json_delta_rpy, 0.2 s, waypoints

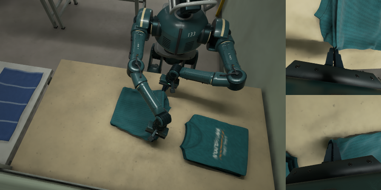R 628 -44 875, 19 -18 -97, -16 -98 15, 3. L 301 -26 873, 3 -20 -98, -1 -98 20, 4. Base. Camera 934 -40 1934, -47 -9 -88, -20 98 1

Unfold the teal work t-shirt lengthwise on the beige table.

{"right": {"position": {"x": 0.0, "y": -0.8, "z": 2.5}, "rotation": {"roll": 0.0, "pitch": 0.1, "yaw": 0.0}, "grip": 0.00}, "left": {"position": {"x": 0.0, "y": 0.0, "z": 2.0}, "rotation": {"roll": -0.2, "pitch": 0.1, "yaw": 0.0}, "grip": 0.05}, "base": {"forward": -0.1, "left": 0.0, "turn_left": 0.0}}
